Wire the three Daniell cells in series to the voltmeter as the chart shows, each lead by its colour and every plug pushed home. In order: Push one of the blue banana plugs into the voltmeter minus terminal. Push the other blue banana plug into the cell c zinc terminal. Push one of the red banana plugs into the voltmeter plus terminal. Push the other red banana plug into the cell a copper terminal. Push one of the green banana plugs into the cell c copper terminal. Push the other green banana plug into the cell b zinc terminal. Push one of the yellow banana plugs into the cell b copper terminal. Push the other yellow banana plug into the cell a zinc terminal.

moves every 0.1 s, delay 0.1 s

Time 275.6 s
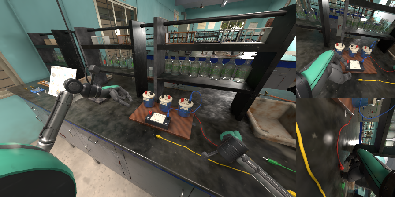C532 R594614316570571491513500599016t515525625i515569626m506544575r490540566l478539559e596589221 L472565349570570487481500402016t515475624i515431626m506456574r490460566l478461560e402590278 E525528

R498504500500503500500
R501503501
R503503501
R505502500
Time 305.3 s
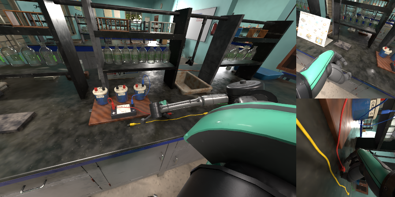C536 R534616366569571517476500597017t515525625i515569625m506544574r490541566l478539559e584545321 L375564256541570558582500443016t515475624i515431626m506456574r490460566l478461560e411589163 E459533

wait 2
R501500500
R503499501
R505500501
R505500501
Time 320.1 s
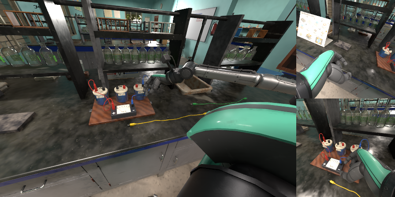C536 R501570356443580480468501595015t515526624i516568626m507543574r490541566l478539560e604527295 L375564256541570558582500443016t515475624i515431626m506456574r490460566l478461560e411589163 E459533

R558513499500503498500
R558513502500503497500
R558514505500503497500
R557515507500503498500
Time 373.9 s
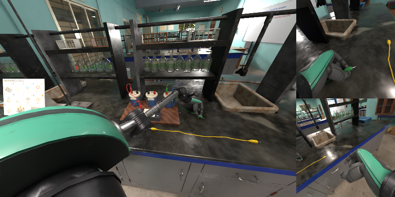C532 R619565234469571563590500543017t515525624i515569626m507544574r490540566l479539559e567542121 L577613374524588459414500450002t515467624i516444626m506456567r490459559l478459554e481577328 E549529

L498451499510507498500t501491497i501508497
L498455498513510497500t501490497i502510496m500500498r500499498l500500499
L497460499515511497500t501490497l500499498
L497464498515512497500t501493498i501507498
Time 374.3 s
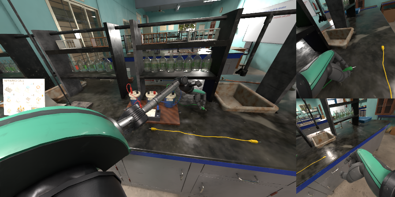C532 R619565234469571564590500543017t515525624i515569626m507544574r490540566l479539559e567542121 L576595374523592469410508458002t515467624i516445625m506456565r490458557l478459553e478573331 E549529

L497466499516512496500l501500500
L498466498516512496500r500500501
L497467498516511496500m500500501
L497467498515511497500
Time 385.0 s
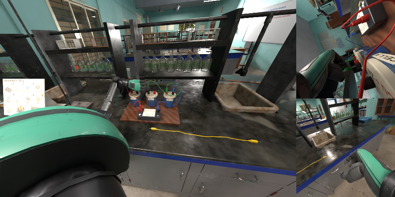C532 R619565234470571563590500543017t515525624i515569626m507544574r490540566l479539559e567542121 L493578414581528552444508582002t515467624i516444626m507455564r490457557l478458552e440574330 E549529

L500499500t502491498i501510497
Lt503490497i501511496m500500499r500500499
Ll500500499
Li502510496r500499499
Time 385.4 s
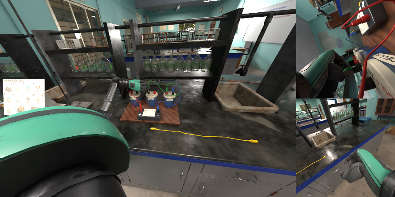C532 R619565234470571563590500543017t515525624i515569626m507544574r490540566l479539559e567542121 L493578414581528552444508582002t515467624i516445626m507455564r490458557l478458552e440574330 E549529

hold
hold
Lt502493498i501507498
hold
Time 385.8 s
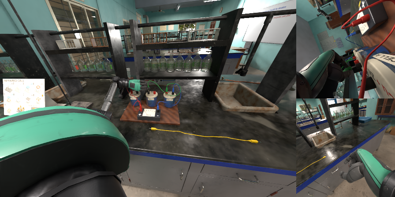C532 R619565234470571563590500543017t515525624i515569626m507544574r490540566l479539559e567542121 L493578414581529552444508582002t516467624i517445625m507455563r490457556l478458551e440574330 E549529

L500498500m500500501r500501501l501500501
L499496500501500500500
L498497499505500500500t501493498
L497499498508500500500
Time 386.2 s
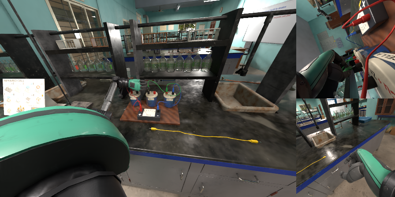C532 R619565234470571563590500543017t515525624i515569626m507544574r490540566l479539559e567542121 L492577414580528552444507582002t516467624i516444626m507455564r490458557l478459552e439574330 E549529

L498503498507500500500
L499503499504500500500
L500505500
L500505500
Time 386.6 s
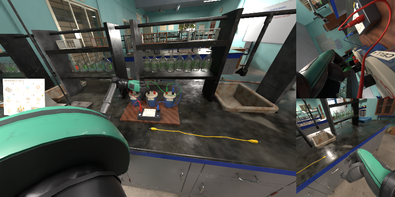C532 R619565234470571563590500543017t515525624i515569626m507544574r490540566l479539559e567542121 L492578414580524554444500583002t516467624i516444626m507455564r490458557l478458552e438576328 E549529

L500504500
L500500500500500500500t502492498i501509497
Lt503490497i502511496m500500499r500499499
Ll500500499
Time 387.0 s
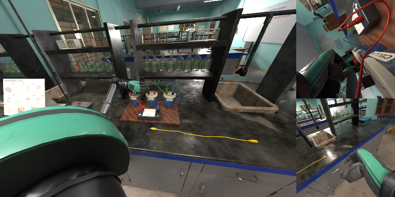C532 R619565234470571564590500543017t515525624i515569626m507544574r490540566l479539559e567542121 L492578414581523555444500583002t515467624i516444626m507455564r490458557l478458552e438576329 E549529

hold
hold
hold
Lt501491498i501510497
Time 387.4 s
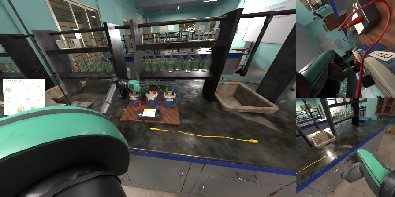C532 R619565234470571564590500543017t515525624i515569626m507544574r490540566l479539559e567542121 L492578414581523555444500583002t516467624i516444626m507455563r490457556l478459551e438576328 E549529

L500499501t502493498i501507497
L500497501i501508497l500500501
L500496501i501507497m500500501
L501497502t501493498i501507498r500501501l501500501
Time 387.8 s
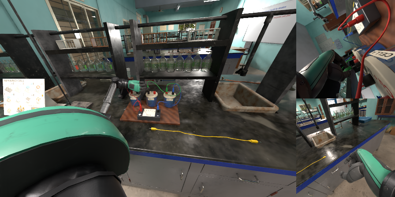C532 R619565234470571563590500543017t515525624i515569626m507544574r490540566l479539559e567542121 L492578414580523555444500583002t516467624i516445625m507455563r490457556l478459551e438576328 E549529

L501500503
L501503502
L500504501
L500505500500500501500
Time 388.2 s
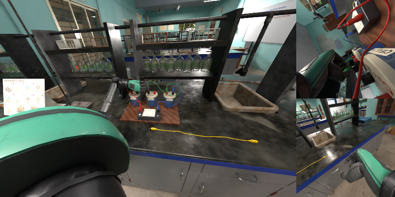C532 R619565234470571563590500543017t515525624i515569626m507544574r490540566l479539559e567542121 L492578415581523554444500583002t516467624i516444626m507455564r490458557l479459552e439575329 E549529

L500504500
hold
hold
Lt501492498i502509497
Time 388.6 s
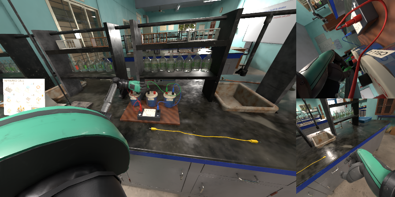C532 R619565234470571564590500543017t515525624i515569626m507544574r490540566l479539559e567542121 L492579415580524554444500583002t516467624i516444626m507455564r490458557l479459552e439575329 E549529

Lt501490497i502511496m500500499r500499499
Lt501485496i503516494
Lt502476491i504524488m500501500
Lt503468485i506532482
L500502500l500500499
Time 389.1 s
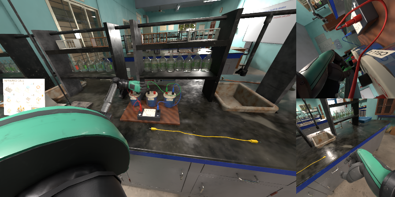C532 R619565234470571564590500543017t515525624i515569626m507544574r490540566l479539559e567542121 L492579415580524554444500583001t516466624i517444626m507455563r490457557l479459552e439575329 E549529

L500503500t504469485i506533481m500499499
L499504500
L499506501i507533482
L499507501
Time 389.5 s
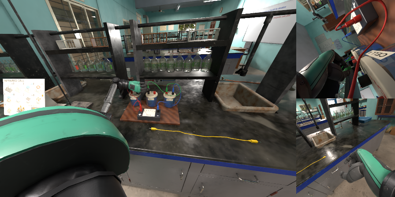C532 R619565234470571564590500543017t515525624i515569626m507544574r490540566l479539559e567542121 L492580415580524554444500583000t515465624i516445625m507455563r490457556l478459551e439576329 E549529

L500508501
L500506502
L500505501
hold
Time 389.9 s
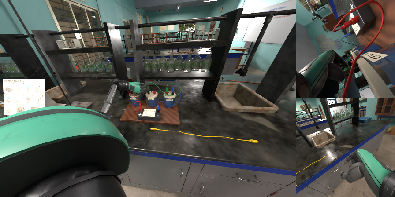C532 R619565234470571564590500543017t515525624i515569626m507544574r490540566l479539559e567542121 L492581415581523554444500583000t514464623i516444626m507455563r490457556l478459551e439576329 E549529

hold
hold
L500502501t503483494i504520491
L500501501t500498500i500502500
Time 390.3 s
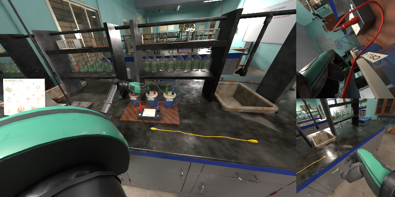C532 R619565234470571564590500543017t515525624i515569626m507544574r490540566l479539559e567542121 L492581415581523554444500583000t514464623i516444626m507455563r490457556l478459551e439576329 E549529

L500500501t500501500i500499500
L501499501t500501500i500499500
L501494501t500502499i500499499
L502488501t501502499i500498499
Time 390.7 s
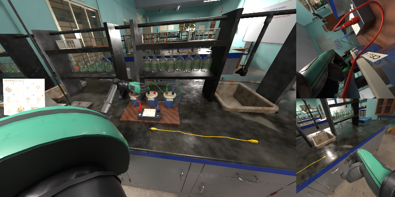C532 R619565234470571563590500543017t515525624i515569626m507544574r490540566l479539559e567542121 L492581415580524554444500583003t514466624i516441626m507455563r490457556l478459551e439576329 E549529

L502484502t501503500
L502485502t500502500
L501491501t500500501i499498500m500500503r500502503l501502502
L500496500m500501507r500501503l501502505
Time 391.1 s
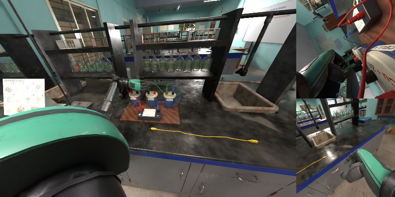C532 R619565234470571563590500543017t515525624i515569626m507544574r490540566l479539559e567542121 L493576416580524554444500583006t515469623i516439625m507455563r490457556l478459551e440574330 E549529

Lm500503506r500503504l500502505
Li501503500m499501508r500501507l500501506
Lt501496500i501506500r500501506
hold
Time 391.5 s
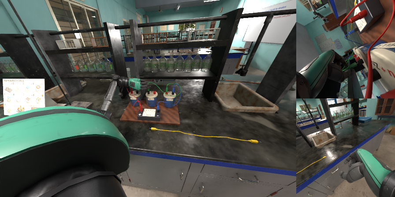C532 R619565234470571563590500543017t515525624i515569626m507544574r490540566l479539559e567542121 L493575416580524554444500583005t514468624i515438626m507457571r490460562l478461557e440574330 E549529

Lt500496500i500506500
Lt500497501i500506500
Lt500497500i501506499
Lt500496500i500503499
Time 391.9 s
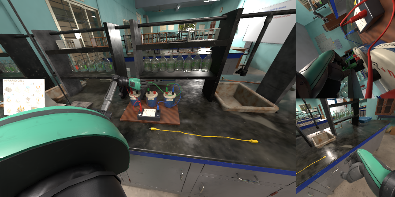C532 R619565234470571563590500543017t515525624i515569626m507544574r490540566l479539559e567542121 L493575416580524554444500583000t515464624i516445626m506456574r490460566l479461559e440574330 E549529

Lt500497499i501505499
Lt501493498i502509498m500500498r500500498l500499498
Lm500500497r500500497l501500497
Lt501492498i501510497m500500497r500500497l501499497
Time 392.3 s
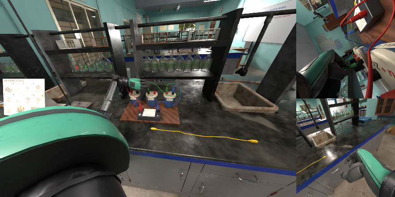C532 R619565234470571563590500543017t515525624i515569626m507544574r490540566l479539559e567542121 L493575416580524554444500583000t515463625i517447626m506456574r490460565l479461559e440574330 E549529

Lm500500497r500500497l501499497
Lt501487496i502513495m500500497r500500497
L499502500t502483494i503517493m500500497r500500497l500500498
L500504499t502483494i503518493m500500497r500500497l500500498
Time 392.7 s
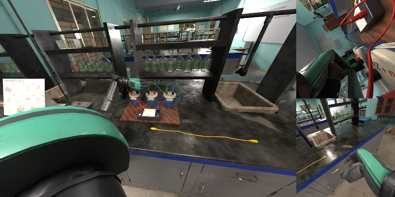C532 R619565234470571563590500543017t515525624i515569626m507544574r490540566l479539559e567542121 L493575416580524554444500583000t515463625i517448626m506456569r490460561l479460555e440574330 E549529

L500506499m500500497l500500498
L500508501m501500497r500499498l500499498
L500510502t502483494m501500497
L501511502
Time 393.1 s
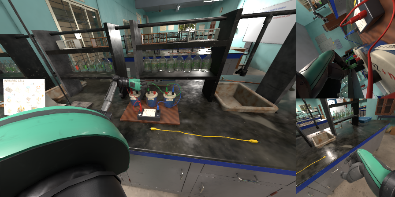C532 R619565234470571564590500543017t515525624i515569626m507544574r490540566l479539559e567542121 L493576416580523555444500583000t514462625i518448626m506456565r490460558l479460552e440574330 E549529

L501512502m500499498r499499499l500499499
L500513503
L500514503
L500512503r500499499
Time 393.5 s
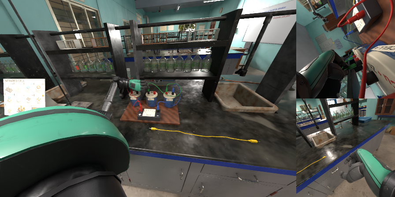C532 R619565234470571564590500543017t515525624i515569626m507544574r490540566l479539559e566542122 L493577416581523555444500583000t512462624i518448626m507455563r490458557l478458551e440575331 E549529

hold
hold
L500511503
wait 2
L500507503
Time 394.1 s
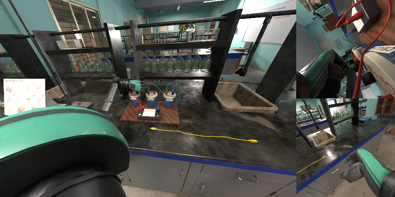C532 R619565235469571564590500543017t515525624i515569626m507544574r490540566l479539559e566542122 L493578416581522555444500583000t511461624i518448626m507455563r490458556l478458551e440575331 E549529

L500504503r500499500
L500502503t505490497i501510496m500501503r500500502l500501501
L500501502t504503499i499495499m500501506r500501504l500501503
Lt503512500i498485500m499501510r500501506l501503506
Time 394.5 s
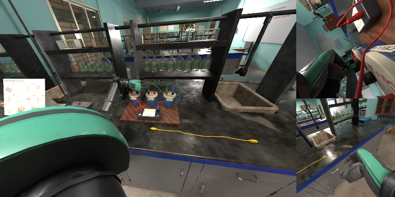C532 R619565234469571564590500543017t515525624i515569626m507544574r490540566l479539559e566542121 L493577416581523554444500583000t512461624i518448626m507455563r490457557l478459551e440574331 E549529

Lt502514500i497481500m499500509r500501504l501502507
Lt501511501i498484499
Lt500504500i499495499m500500502r500500502
Li500501500r500500502
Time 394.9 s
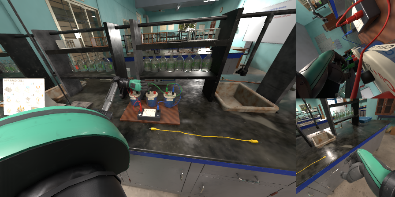C532 R619565234470571563590500543017t515525624i515569626m507544574r490540566l479539559e567542121 L493578416580524554444500583016t515474624i515430626m506456574r490459562l479461558e440574330 E549529

Lr500500502
Li500502500r500500502
R503497496498500499500 L495497497
R508492490495499497500 L486493491r500501501
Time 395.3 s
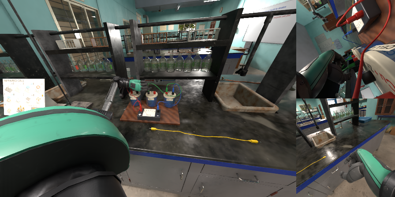C532 R619565234470571563590500543017t515525624i515569626m507544574r490540566l479539559e567542121 L493578416580524554444500583016t515475624i515431626m506457574r490459565l479461559e440574330 E549529

R516488480491499494500 L479485484499500500500r500501501
R523489472487498492500 L477477478496499499500
R529494464485498491500 L483471475492497499500
R533500460484498490500 L494469475487494500500e484510485
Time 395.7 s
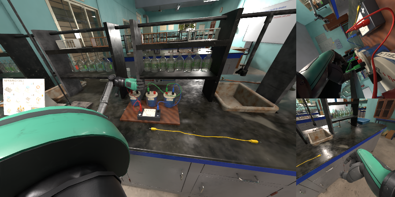C532 R625562227474580554590499544017t515525624i515569626m507544574r490540566l479539559e567541121 L486572410580525555443502582016t515475624i515431625m506457574r490460566l479461559e435577326 E549529

R535505458484498490500 L503471477483492500500
R536508458484498490500 L508478480482492500500
R535510458484498490500 L510485482482492499500
R535510458484498490500e503500501 L511489484482492499500
